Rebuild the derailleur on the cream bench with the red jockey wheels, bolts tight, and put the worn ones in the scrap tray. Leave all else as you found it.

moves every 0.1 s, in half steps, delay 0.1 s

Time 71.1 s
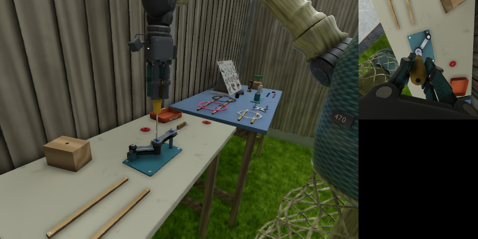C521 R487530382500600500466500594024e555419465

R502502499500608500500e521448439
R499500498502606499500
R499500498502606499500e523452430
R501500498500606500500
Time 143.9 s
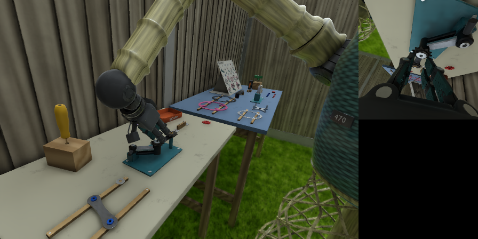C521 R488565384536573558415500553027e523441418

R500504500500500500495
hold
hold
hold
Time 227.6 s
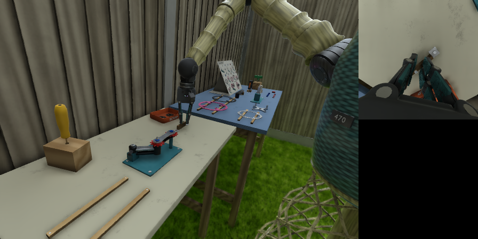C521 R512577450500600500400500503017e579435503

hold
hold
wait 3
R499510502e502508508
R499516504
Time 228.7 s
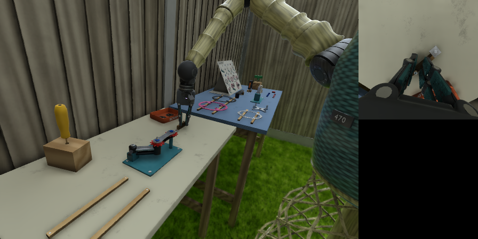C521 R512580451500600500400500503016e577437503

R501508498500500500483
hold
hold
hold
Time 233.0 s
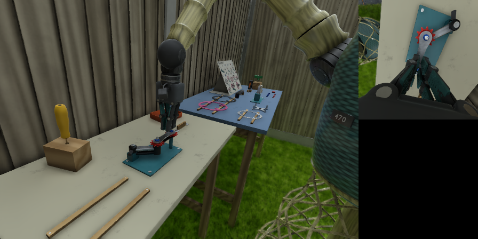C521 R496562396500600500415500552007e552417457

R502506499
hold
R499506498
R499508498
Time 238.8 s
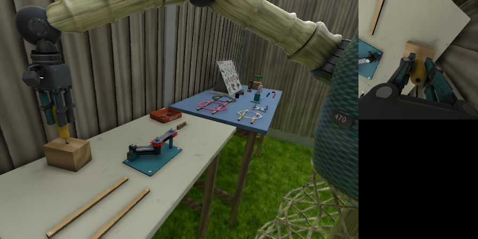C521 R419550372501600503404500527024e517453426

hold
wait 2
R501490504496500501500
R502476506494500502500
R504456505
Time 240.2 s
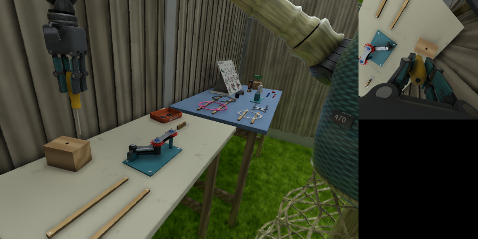C521 R431527377499600500401499512024e528438437

R595494530499468498500e554466574
R598494533499468498500e556468573
R598494533499470498500e556472573
R597496531501472498500e555478571
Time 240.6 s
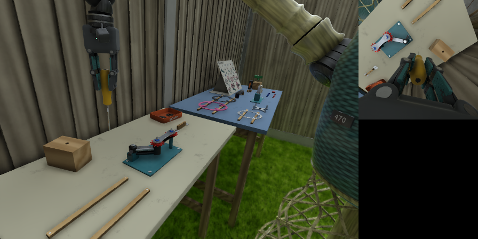C521 R452526384499600500401499488024e539430453

R597498531501470498500e556482569
R600496533499470498500e559488570
R598496533499470498500e560492567
R591498531501470498500e556496562
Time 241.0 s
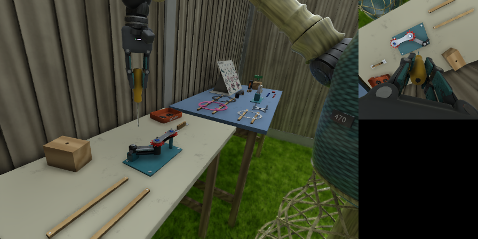C521 R474524392499600500406499466024e552425469

R581500528501472498500e550500556
R567502521499472498500e542504548
R558504518499476498500e534508542
R549508517502482499500e527508534
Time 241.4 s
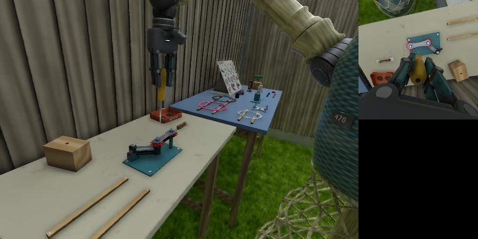C521 R491524397500600500416499446024e563425482

R539510513502488499500
R528512508499494498500
R516514504499496498500
hold
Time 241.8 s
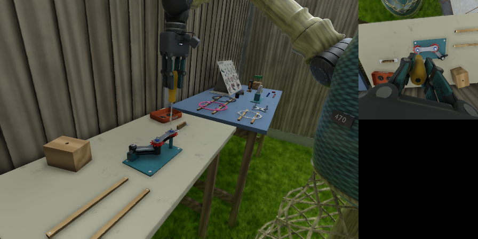C521 R498526400500600500420500440024e568427488

hold
hold
hold
R500502500500484500500
R500504500500466500500
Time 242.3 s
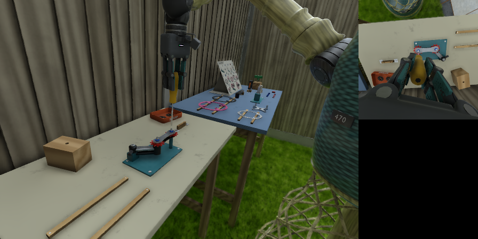C521 R499527400500600500420500440024e568427489

R500504500500442500500
R500504500500422500500e490534524
R499504498500414500500
R500504500500414500500
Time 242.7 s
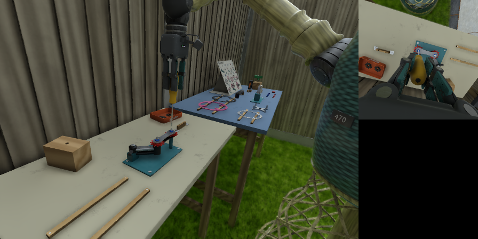C521 R498527400500600500452500412024e566432492

R500502500500420500500e493532519
R499502498500430500500
R498504499500448500500
R500502500500464500500
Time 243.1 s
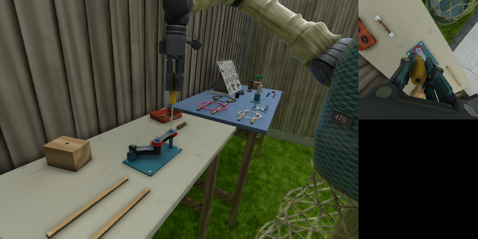C521 R498528400500600500511500401024e564439496

R502500499500480500500
hold
R499504498
R499504498
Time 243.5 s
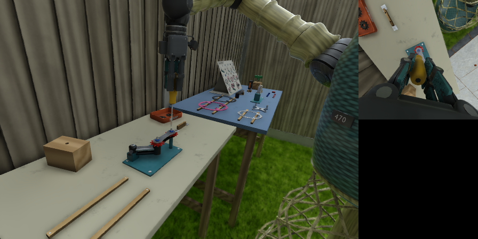C521 R498528401500600500528500404024e564440497

hold
hold
hold
R501506498
R503508497
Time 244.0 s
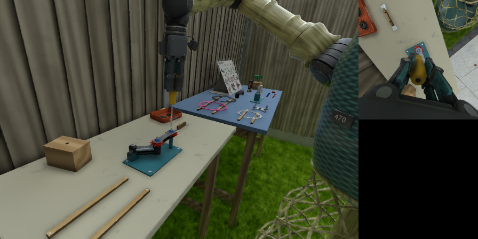C521 R498528400500600500528500404024e564440496

R504508499
R502508499
R500512500
R499514498
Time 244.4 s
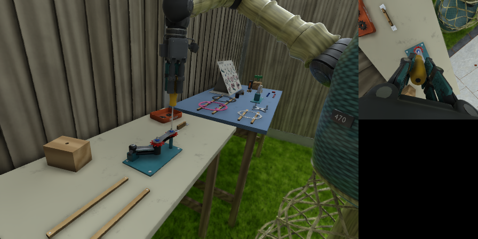C521 R499530400500600500528500404024e564441496

hold
hold
R500506500
hold
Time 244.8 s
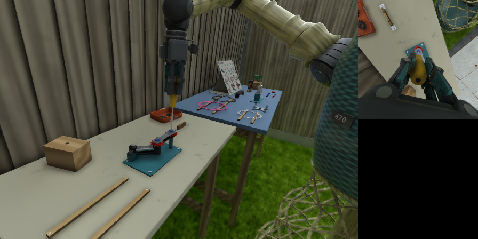C521 R499531400500600501528501404024e563441496

R500506500498502501500
R500506500500516500500e501502502
R500506500500534500500
R500506500500564500500
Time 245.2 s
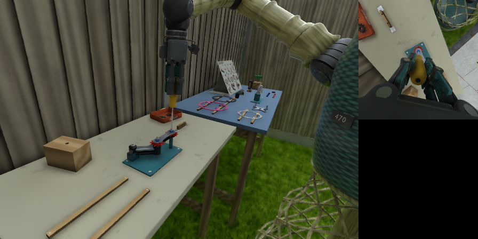C521 R499531400500600500520500402024e563441496

R500506500500590500500e507470483
R502506499500602500500
R502506501500608500500
R502506501500610500500e513458473
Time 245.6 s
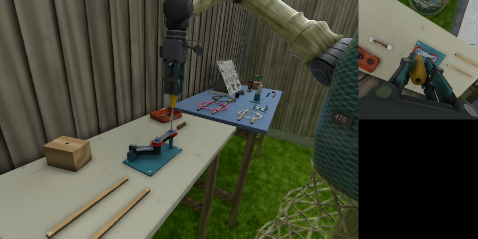C521 R499531401500600500454499411024e565435493

R504506499502608499500
R504506499501608498500e512452463
R504506499501610498500
R504506499501610498500e511448453
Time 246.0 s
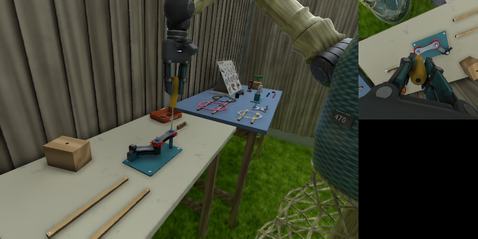C521 R499531401499600499403499474024e568426487

R504506499501608498500
R504506499501608498500
R503506497501608498500e512444436
R503506497501608496500
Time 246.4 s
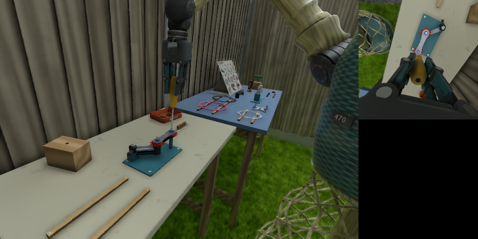C521 R499531400498600499416499554024e572413476

R501506498499608496500
R503506497499608496500e511448419
R503506495501608498500e511452413
R501506496501610496500
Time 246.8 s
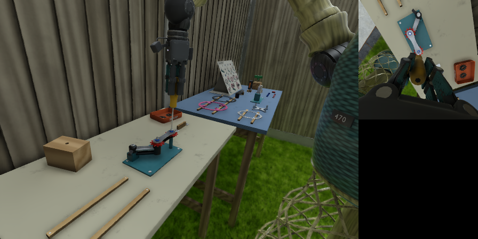C521 R499531400499600500482500598024e575401460

R501506498499608496500
R501506498499608498500e511464405
R501506498499610498500
R499506498499610498500
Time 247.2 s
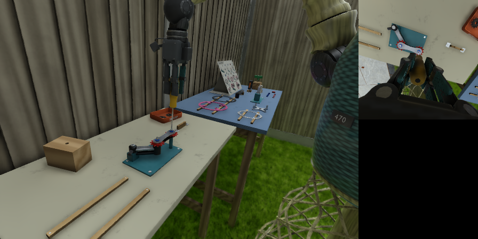C521 R499531400499600500560501580024e578392439

R499506498501608498500e507480400
R499506498501608498500
R500506500499606498500
R500506500499590498500
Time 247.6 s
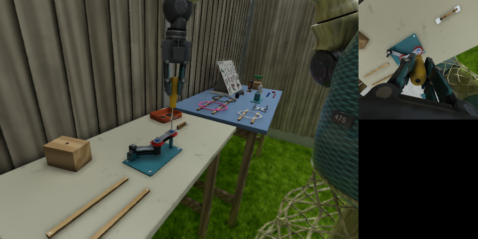C521 R498531400500600500599500510024e580387417

R500506500501564498500
R500506500501536498500e500500465
hold
hold
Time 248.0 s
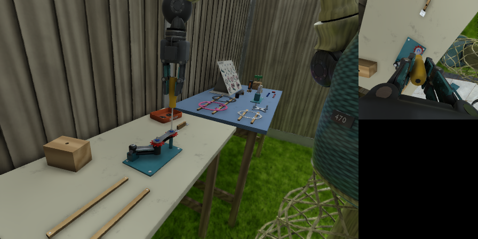C521 R498531400500600500595500470024e581387404

R502498499
R502492499
R502492499500486500500
R502494499500466500500
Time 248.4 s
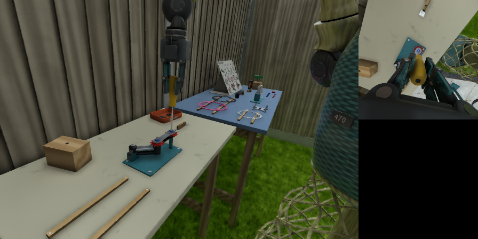C521 R498530400500600500596500471024e582387403

R500498500500434500500e499500565
R498502501500406500500
R498502501500396500500
R500502500500396500500e493518607
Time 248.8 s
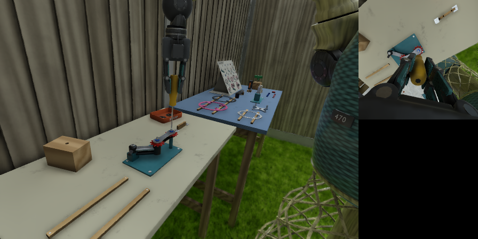C521 R498529400500600500596500527024e581387416

R501502498500394500500
R500502500498394499500
R500502500499394498500
R500502500500394500500e488538598
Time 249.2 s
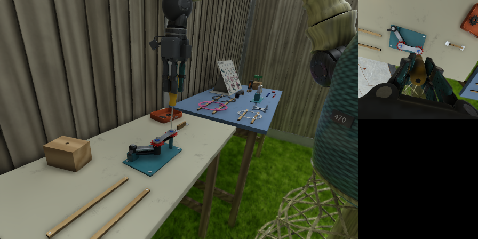C521 R498529400500600500546500589024e578392439

R499502498500394500500
R498502501498394501500e487550594
R500502500498396501500
R500502500500394500500e485554582
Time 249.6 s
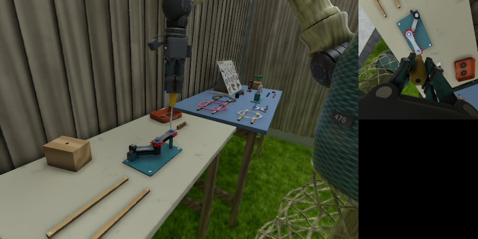C521 R498529400500600500466500594024e575401459

R501502498500394500500
R499502498500394500500e485556567
R500502500500394500500
R500502500500396500500e485554555
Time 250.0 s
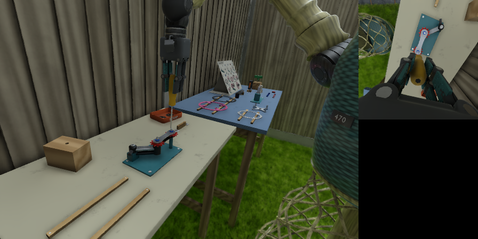C521 R498529400500600500408500539024e571414476

R499502498500394500500
R499502498500394500500
R500502500500394500500e489550539
R502502499500394500500
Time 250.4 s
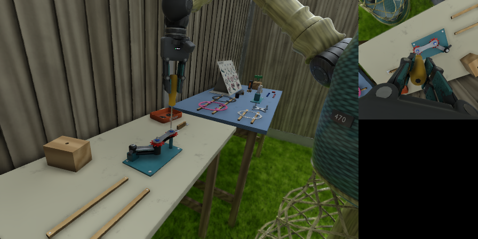C521 R498529400500600500408500460024e568425486

R502502499499394498500e489546533
R499502498499394498500
R499504498500400500500
R501504498500410500500e492534521
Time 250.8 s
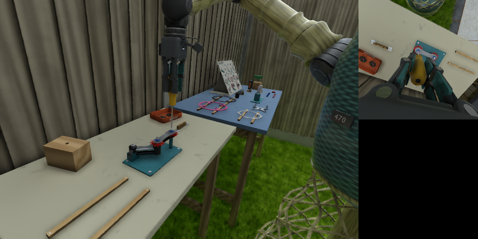C521 R498529400500600500466500406024e565435493

R501502498500424500500
R500504500500440500500
R500504500500458500500
R499504498500472500500
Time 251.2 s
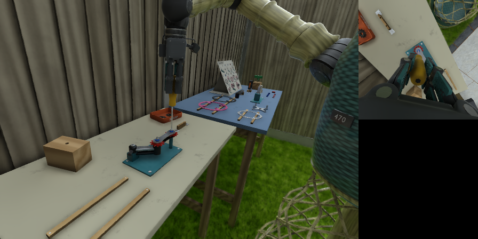C521 R498530400500600500518500402024e563441496

R499508498500484500500
R500512500
hold
hold
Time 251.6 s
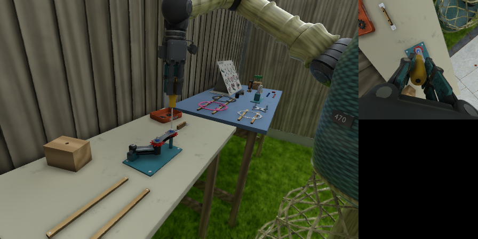C521 R498531400500600500528500404024e562442497

R500504500500516500500e501502502
R500504500500536500500
R501504502500564500500
R502504501500590500500e511470486
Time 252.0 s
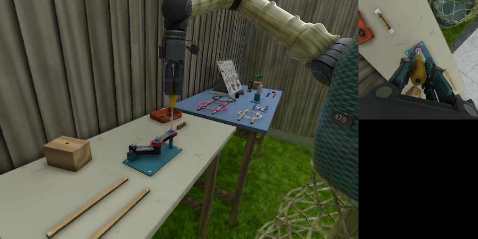C521 R498531400500600500509500400024e563442497

R502504501502604499500
R502504501502606499500e512460478
R505504503502608499500
R505504503502608499500e512456471
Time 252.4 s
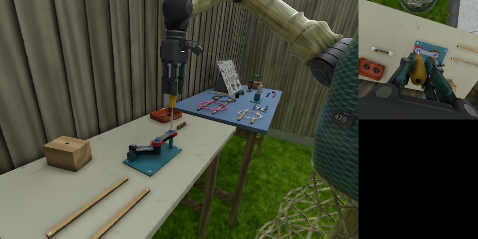C521 R498531401500600499436499423024e565435493

R504504501502608499500
R504504499501606498500
R504504499503606497500e509448455
R506506498503608497500
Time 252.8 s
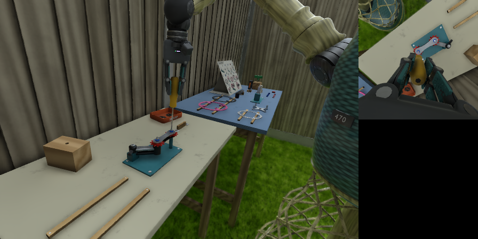C521 R499531401499600499400499495024e569425487

R506506498501608498500e512444444
R505506496501606498500
R505506496501608496500e511444432
R503506495501608496500
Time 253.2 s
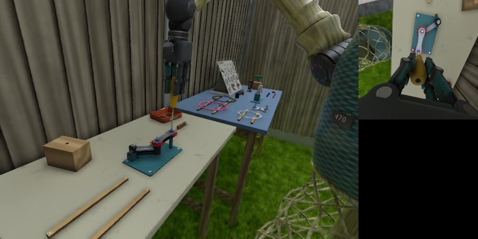C521 R500531401498600499429500570024e572413476

R503506495501606496500e509446420
R502506493501606496500
R502506493501608496500e510452409
R502506493501608496500
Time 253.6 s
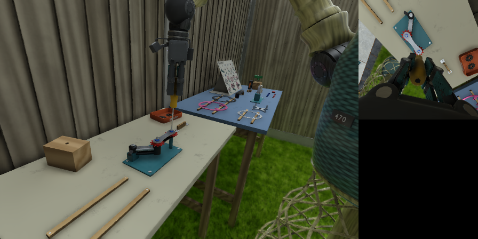C521 R500531400499600499504501600024e575400458

R500506494501606496500e508462403
R501506496501606496500
R501506496499606498500e508472402
R501506496499608498500
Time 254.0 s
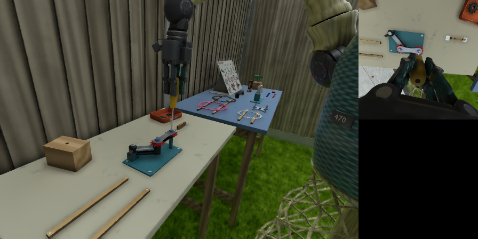C521 R499531400499600500576501565024e578391437

R499506496501608498500e505482398
R497506497501604496500
R499506496499586498500
R499506498500564500500
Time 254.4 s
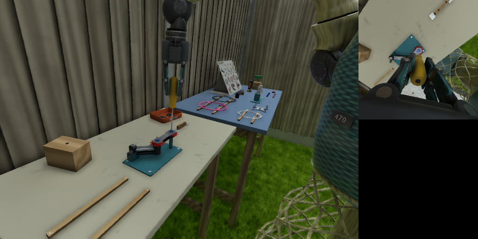C521 R498531400500600500600500492024e580387416

R501506498502536499500
hold
R501506498499500498500
hold
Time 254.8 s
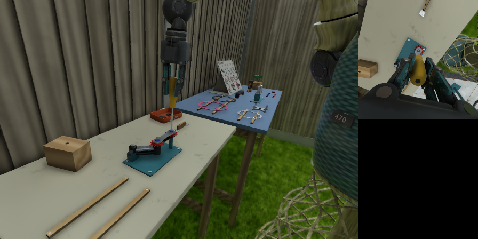C521 R498531400499600500595501469024e581387406

R501504498
R501500498
R501492498
R501490498499486498500
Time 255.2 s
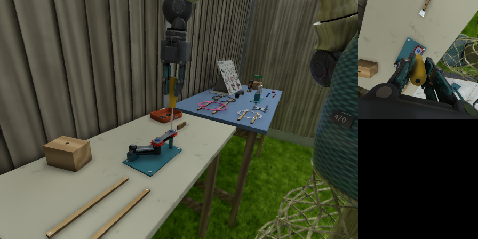C521 R498531400499600500595501469024e581387406

R501494498499466498500
R498500501500436500500e499502567
R498502501500410500500
R500502500498398501500
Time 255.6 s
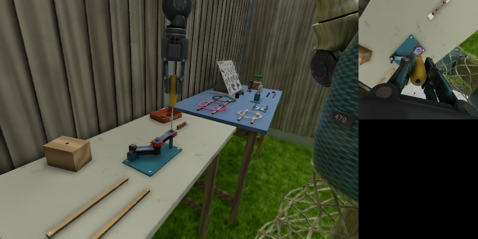C521 R498529400500600500600500506024e581387414

R500502500498394501500e491520607
R500502500500392500500
R500502500500394500500e490532603
R500502500500396500500
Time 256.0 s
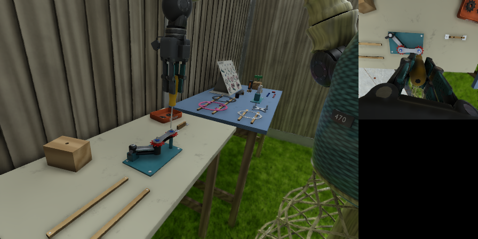C521 R498529400500600500564500577024e578391436

R500502500500394500500e486544598
R499500498500394500500
R500502500500396500500e485550588
R500502500500394500500
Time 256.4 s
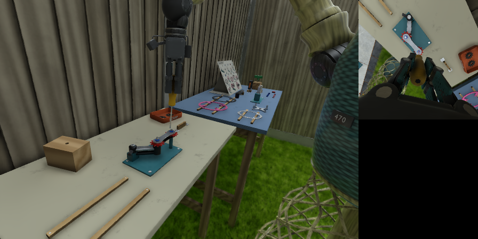C521 R498529400500600500488500599024e575400457

R500502500499394498500
R500502500499394498500e484558572
R499502498500394500500
R500504500498394501500e486556558
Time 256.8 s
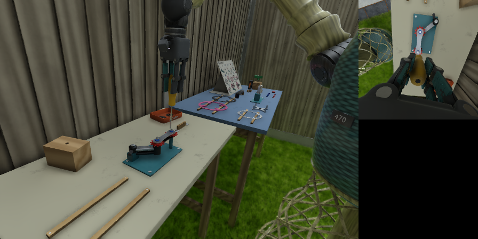C521 R498529400500600500420500559024e571412474

R502502499500394500500
R502502499500394500500e487552546
R499502498500394500500
R500502500500394500500e486550538
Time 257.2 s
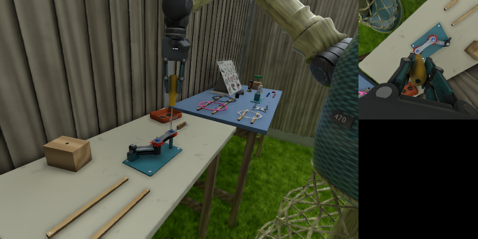C521 R498529400500600500402500482024e568424485

R500502500500394500500
R499502498500392500500
R499502498500394500500e491542526
R499502498499400498500
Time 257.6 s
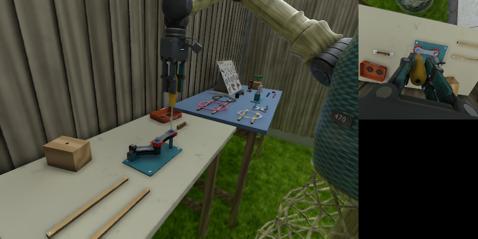C521 R498529400500600500446500416024e565434492

R500504500499408498500
R500504500500422500500e494528516
R501504498500438500500
R501504498500456500500
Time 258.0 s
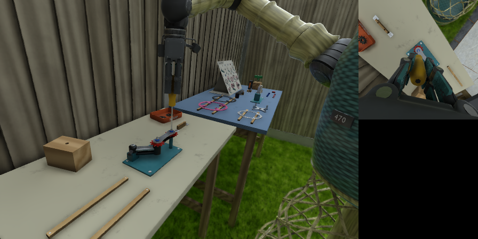C521 R498530400500600500509500400024e563442496

R502504499500470500500
R502508499500484500500
R499510498
R499510498
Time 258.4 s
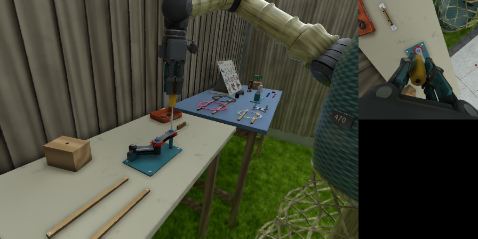C521 R498531400500600500528500404024e562444497

hold
hold
R500504500498516501500
R501504502498532501500e504496501
